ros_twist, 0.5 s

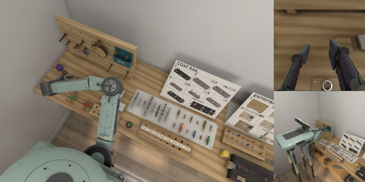R 591 430 105, 69 1 -72, 1 -100 0, 44. Base. Camera 278 -110 1100, 39 11 -92, 43 -90 7

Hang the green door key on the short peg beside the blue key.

twist: {linear: {x: -0.096, y: -0.024, z: -0.033}, angular: {x: -0.01, y: 0.68, z: 0.00}}
gripper: {position: 0.044}
cmd_vel: {linear: {x: 0.000, y: 0.000}, angular: {z: 0.000}}
